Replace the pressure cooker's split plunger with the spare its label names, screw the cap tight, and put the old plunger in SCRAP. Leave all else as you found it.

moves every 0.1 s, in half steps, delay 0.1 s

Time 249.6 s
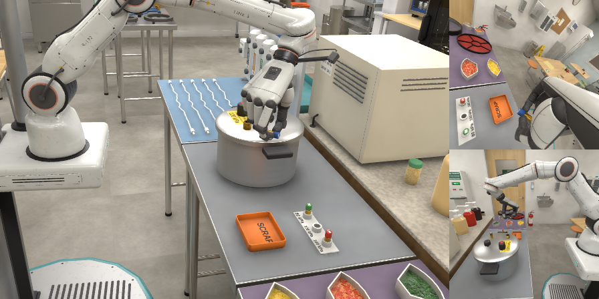C528 R533625513502600499435501424002t525549655i526581657m510563592r486560582l469559575e447542537

R465492587502528502500
R466498589503528503500
R468500589503528503500
R467502587502528502500
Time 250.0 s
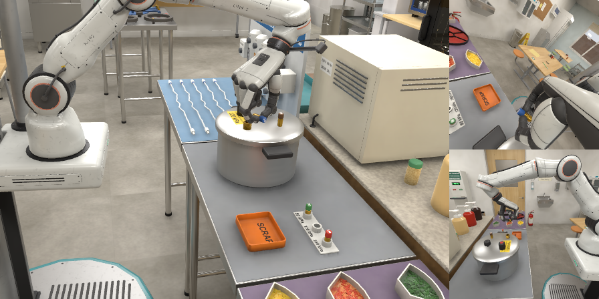C528 R526624532501600499420501439002t525549655i526581657m510563592r486560582l469559575e447542543

R468502589502528502500
R468502589502526502500
R469502586502526502500
R470504580502526502500
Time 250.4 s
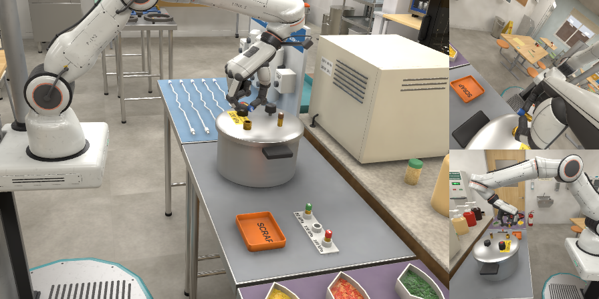C528 R519624552501600499410501457002t525549655i526581657m510563592r486560582l469559575e446543548

R475512565502520502500
R481524547502514502500
R487534527504510501500
R495538513
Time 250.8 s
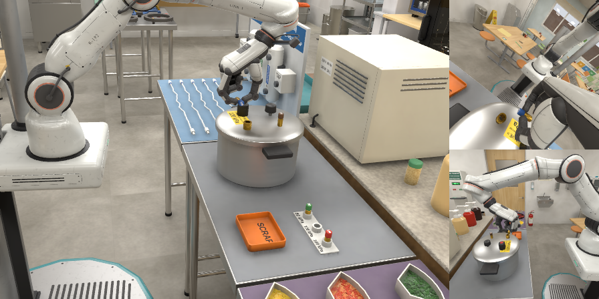C528 R515627564501600498405500469002t525549655i526581657m510563592r486560582l469559575e446544551

R497522503502502500500
hold
R498498498
Rt500502499
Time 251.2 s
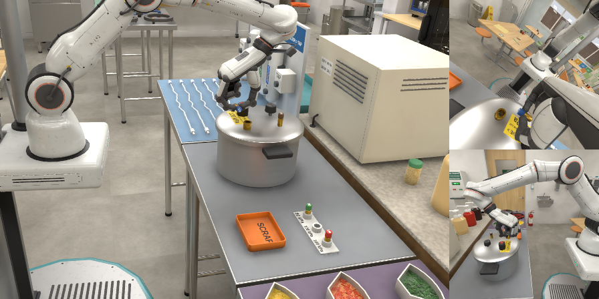C528 R514632566501600499404500471002t525549655i526581657m510563592r486560582l469559575e447545552

Rt500502500m500499502r500500501l501499501
Rr500499502l501499502
Ri500497498m500499503r500499503
Rl501499502
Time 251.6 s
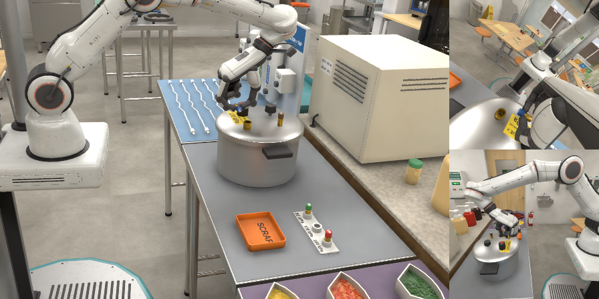C528 R514632566501600500404501471002t524548655i526581657m510562594r486559583l469558576e447545552

hold
hold
R497498497
hold
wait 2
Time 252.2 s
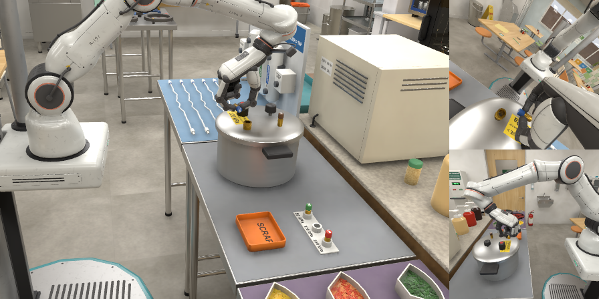C528 R514632565501600500404501471002t524548655i526581656m510562596r486559585l470557577e447545551

R500518498
R500536498
R498538498
R498526498
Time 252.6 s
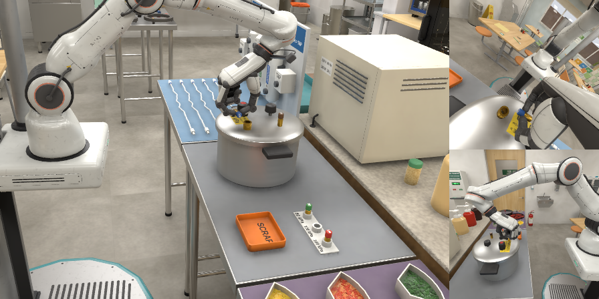C528 R514639565500600499404500471002t524548655i526581656m510562596r486559585l470557577e449546552

R498518498
R498514498t500504498
R498508498i500498499
hold
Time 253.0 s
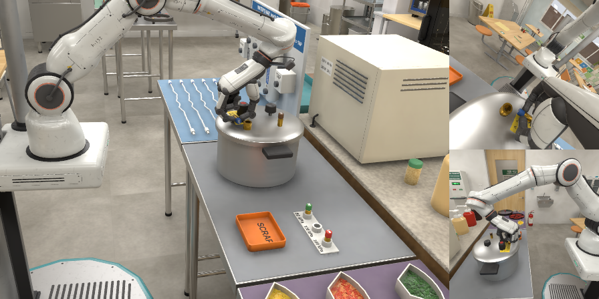C528 R514642565501600500404500471002t524548655i526581656m510562596r486559585l470557577e449547552

hold
Rt500501500i500499500
Rt500499500i500499500
Ri500501500
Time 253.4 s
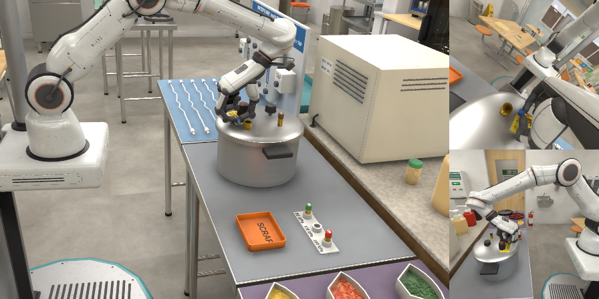C528 R514642565501600500404501471003t524548655i526581656m510562596r486559585l470557577e449547552

Rt500498500i500502500
Rt500498500i499503500
Rt500497500i499503500
Rt500494500i498510500m500500503r500500503l500499502
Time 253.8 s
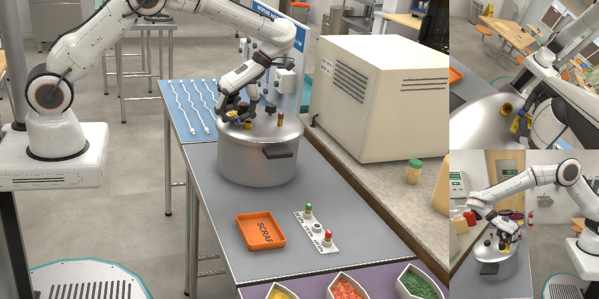C528 R514642565501600500404501471006t524546655i526583656m510562596r486559585l470557577e449547552

Rt501496499i499511500m499501505r500498504l500500504
Ri499510501m499502505r500499506l500500504
Ri499506501m500500506r500499504l500500502
Rm500499505r500500503l500500502
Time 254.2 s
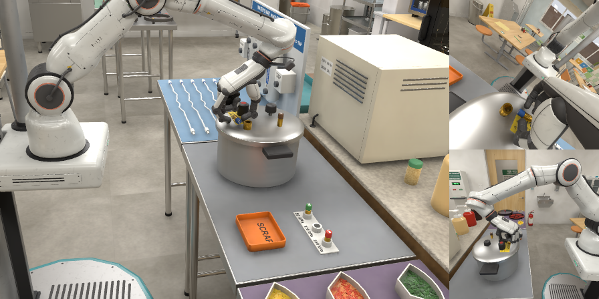C528 R514642565501600500404501471016t525541654i524594656m509563601r486557591l469556581e449547552

Ri499502501m500500502r500500502l500500502
R500498498502500500500t500500501i500500501m500500501
R500498498506500501500l501499502
R500498498511500502500i500499501
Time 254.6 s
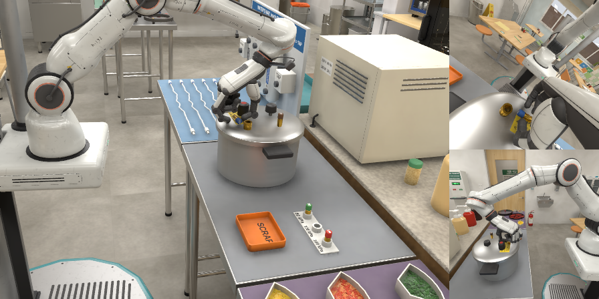C528 R514642566500600502404501471017t525541655i524595656m509562605r486557593l469556584e449547552

R499498496515500505500i500498501m500500501
R501498494522500506500i500498501
R503498493528500506500i500498501
R501496494530500508500
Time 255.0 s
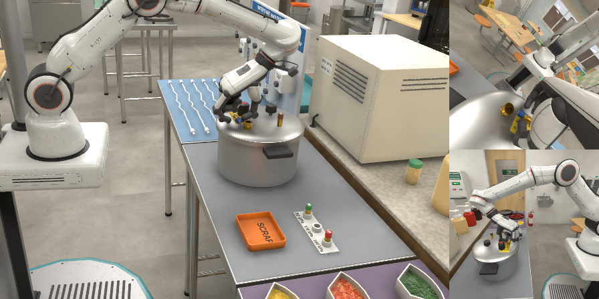C528 R514641566496598517404501471016t525541655i524593657m509562605r486557593l470555585e450547548

R500498492531500510500i500498500
R500498492531498510500
R501498494530500508500
R501500494530500508500i500499499
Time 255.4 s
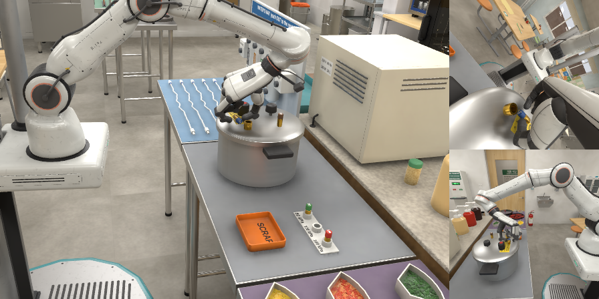C528 R514641566489591539404500471015t525541655i524592657m509562605r486557593l470555585e454549542

R498500492530500508500
R500500492530500508500
R501502494528500508500
R499504496524500507500
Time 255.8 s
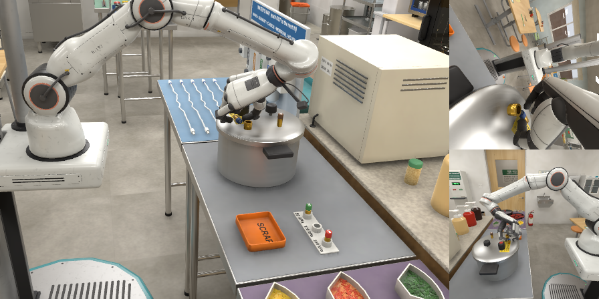C528 R515640566483579559404501471014t525541655i524592657m509562605r486557593l470555585e458554537

R499502496522500508500
R497502497517500505500
R499502496511500502500
R498500498504500501500
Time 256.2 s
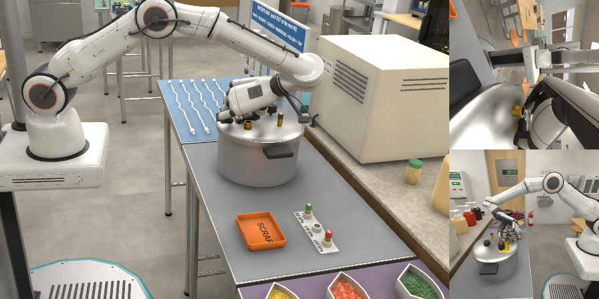C528 R515640566480570568404501472014t524541655i524591656m509562605r486557593l470555585e460557534

Ri500501500
hold
Rt501500500
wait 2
Rt500505500i500495500
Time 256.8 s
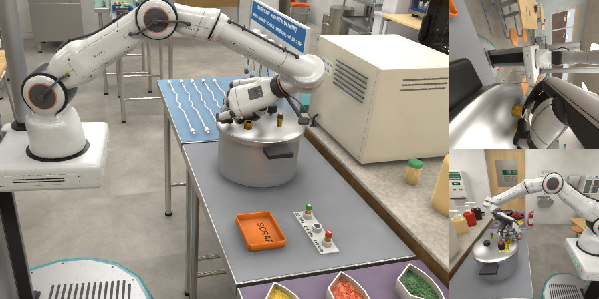C528 R515640566480570569404501472015t524541655i525592656m509562605r486557593l470555585e460557534

hold
hold
Rt501502500i501495500
hold
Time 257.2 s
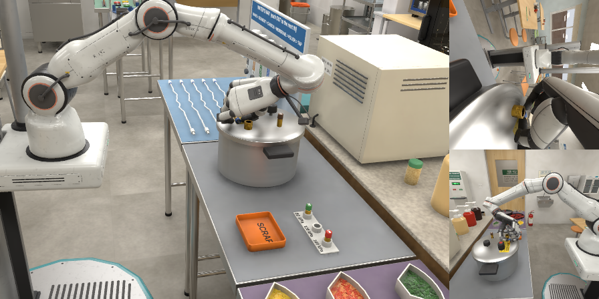C528 R514640565480570569404501472008t524546655i525588656m509562605r486557593l470555585e460557534

R498502500t500502500i500495500
Rt500503500i500495500
Rt500503500
Rt500504500i500495500
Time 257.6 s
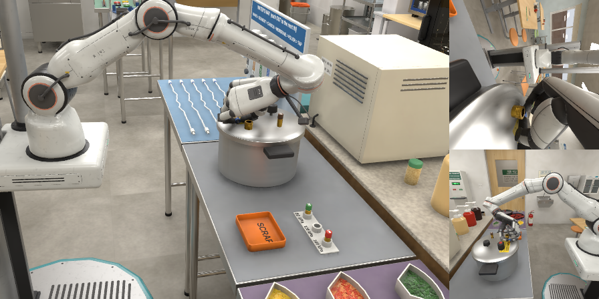C528 R514640566480570569404500472003t524548655i525583657m509562605r486557593l470555585e460557534

Rt500500499i500499499m500500499l500500499
Rt501502498i501497498m500500496r499501496l500501497
Rm500499495r500500496l501500496
Rt501504498i500497499m500500495r500500496l501501496
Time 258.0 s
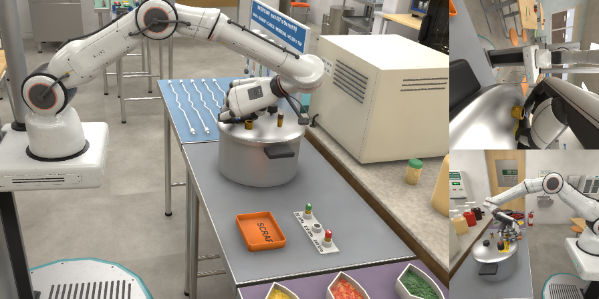C528 R514640566480570569404500472002t524549654i526582655m509562602r486557590l470556582e460557534

Rt501503499i500497500m500500495r500500496l501501496
Rm500500496r500500496
Rm500500496r500501496l500501497
Rm500500496r500501496l500501497
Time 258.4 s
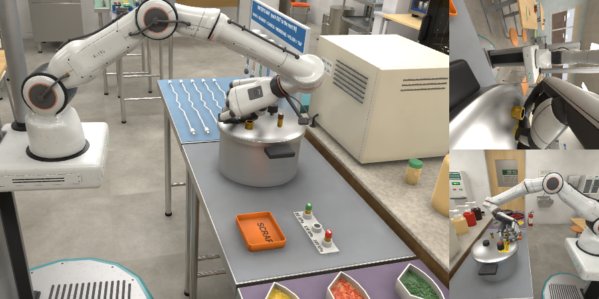C528 R515640566480570569404501472002t524549654i526582656m509562597r486557586l470557578e460557534

hold
Rt501504499m500501497r499501498l500501498
hold
Rr499502498
hold
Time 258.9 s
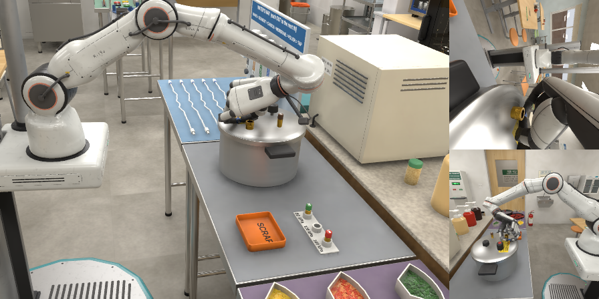C528 R515640566480570569404501472003t524548654i526581656m509563592r486559582l469559575e460557534

hold
R498496498
R496490499
R496482499i500498499
R498478498t500502499i500499500m500500501r500500501l501499501
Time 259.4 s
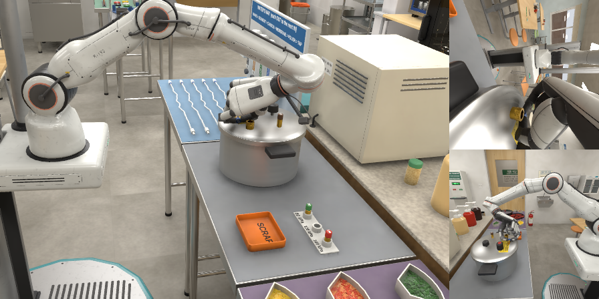C528 R514639566480570569404501472002t524549655i526582656m509563592r486560581l469559574e460556534

R500480500m500500503r500499503l501499502
R498480500
R496480501t500502500i500497499m500499503r500500502l501499502
R496482499r500500502
